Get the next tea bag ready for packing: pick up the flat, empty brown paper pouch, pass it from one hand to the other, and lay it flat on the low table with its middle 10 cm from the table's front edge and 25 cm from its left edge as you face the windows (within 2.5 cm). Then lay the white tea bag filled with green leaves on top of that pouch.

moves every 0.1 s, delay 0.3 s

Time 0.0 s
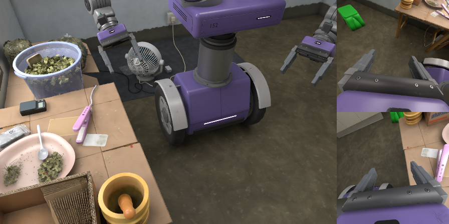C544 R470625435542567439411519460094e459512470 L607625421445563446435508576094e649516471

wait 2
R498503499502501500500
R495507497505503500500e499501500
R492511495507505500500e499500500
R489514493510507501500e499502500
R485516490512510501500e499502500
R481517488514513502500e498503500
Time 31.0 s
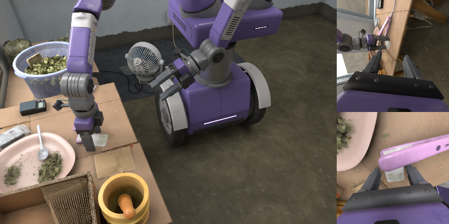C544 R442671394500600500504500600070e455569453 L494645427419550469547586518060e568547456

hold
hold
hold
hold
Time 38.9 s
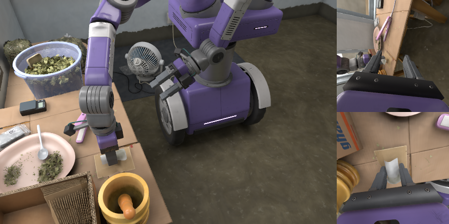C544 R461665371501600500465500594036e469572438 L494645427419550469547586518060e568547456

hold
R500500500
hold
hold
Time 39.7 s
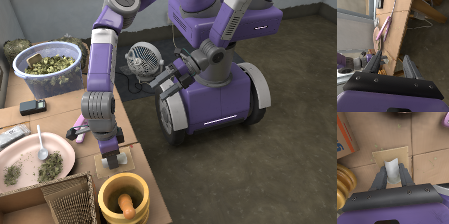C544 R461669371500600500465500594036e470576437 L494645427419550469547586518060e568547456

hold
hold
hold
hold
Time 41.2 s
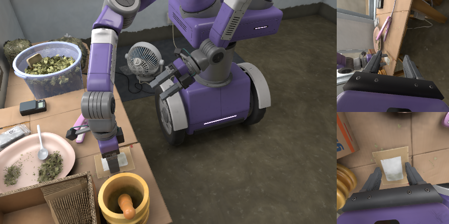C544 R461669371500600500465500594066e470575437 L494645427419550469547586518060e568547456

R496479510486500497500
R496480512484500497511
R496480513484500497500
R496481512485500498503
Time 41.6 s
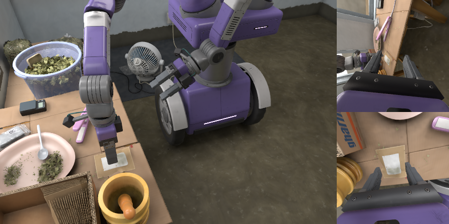C544 R460659373501600491466509593066e462564444 L494645427419550469547586518060e568547456

R497483510487500498500e486484530
R498486508489499498500e489489525
R498493505494499498500e495493513
R500498502498500499500e499498503
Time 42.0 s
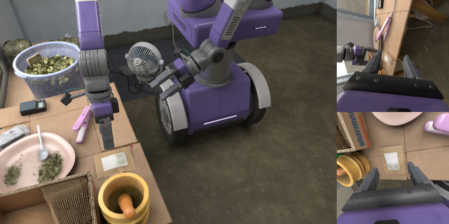C544 R458649379505594465466534588080e451550461 L494645427419550469547586518060e568547456

hold
R500500500
hold
hold
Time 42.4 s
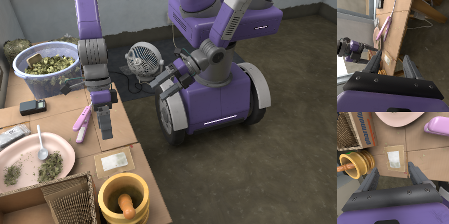C544 R458646381507591458467542585080e450548465 L494645427419550469547586518060e568547456

hold
hold
hold
hold
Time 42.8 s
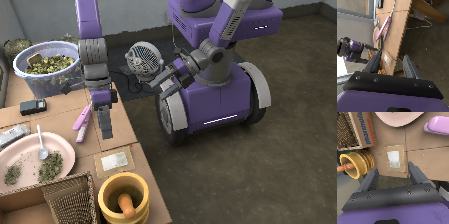C544 R458646381507591458467542585080e450548465 L494645427419550469547586518060e568547456

hold
hold
hold
hold
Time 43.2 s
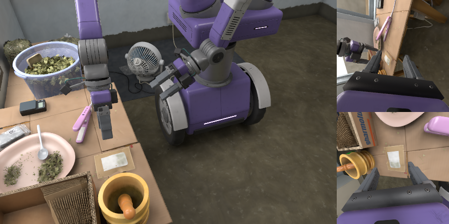C544 R458646381507591458467542585080e450548465 L494645427419550469547586518060e568547456

hold
hold
hold
hold
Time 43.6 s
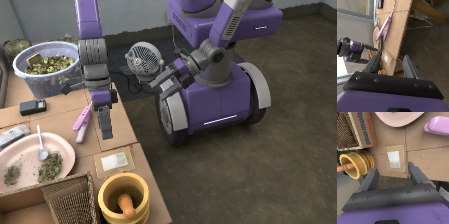C544 R458646381507591458467542585080e450548465 L494645427419550469547586518060e568547456

done
